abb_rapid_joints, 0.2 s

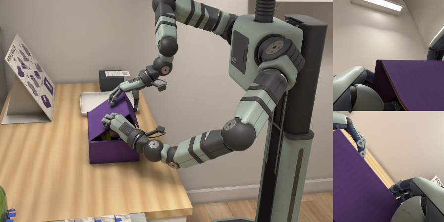R joints 111 8 59 110 67 41 12, 531 -36 941, 26 0 -96, 96 -1 26, 72, tips 12 -3 104, 18 81 105, 4 81 106, -10 81 102. L joints 49 39 89 78 -42 -19 -79, 582 62 931, 39 -88 -29, -59 1 -81, 4, tips 12 -30 103, 17 -46 104, 4 -47 104, -10 -53 101. Torso joints 744. Base. Camera 691 1383 1530, -20 -90 -39, -98 20 3
T_ROB_R: MoveAbsJ [111.0,8.1,58.9,109.6,67.0,40.8,12.1], vmax, fine, tool0;
T_ROB_R: g_MoveTo 72.1;
T_ROB_R: Set_thumb [12.4,-3.5,104.4];
T_ROB_R: Set_index [17.5,81.1,105.1];
T_ROB_R: Set_middle [3.7,81.4,105.6];
T_ROB_R: Set_ring [-10.4,80.7,102.1];
T_ROB_L: MoveAbsJ [49.3,38.9,89.5,78.5,-42.1,-19.0,-79.3], vmax, fine, tool0;
T_ROB_L: g_MoveTo 4.4;
T_ROB_L: Set_thumb [12.5,-29.6,103.1];
T_ROB_L: Set_index [17.1,-46.3,104.4];
T_ROB_L: Set_middle [3.8,-46.8,104.3];
T_ROB_L: Set_ring [-10.5,-53.0,101.5];
Set_torso [744.3];
Set_base [0.0,0.0,0.0];

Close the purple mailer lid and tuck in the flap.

T_ROB_R: MoveAbsJ [110.9,8.0,58.7,109.5,66.9,41.1,12.1], vmax, fine, tool0;
T_ROB_R: g_MoveTo 69.0;
T_ROB_R: Set_thumb [12.4,-1.4,105.0];
T_ROB_R: Set_index [17.6,79.1,106.1];
T_ROB_R: Set_middle [2.9,81.5,105.7];
T_ROB_R: Set_ring [-10.4,79.7,102.1];
T_ROB_L: MoveAbsJ [49.4,38.9,89.5,78.4,-42.2,-19.1,-79.2], vmax, fine, tool0;
T_ROB_L: g_MoveTo 0.0;
T_ROB_L: Set_thumb [12.5,-35.7,101.1];
T_ROB_L: Set_index [17.3,-40.6,101.6];
T_ROB_L: Set_middle [4.0,-42.1,102.0];
T_ROB_L: Set_ring [-10.5,-53.1,101.8];
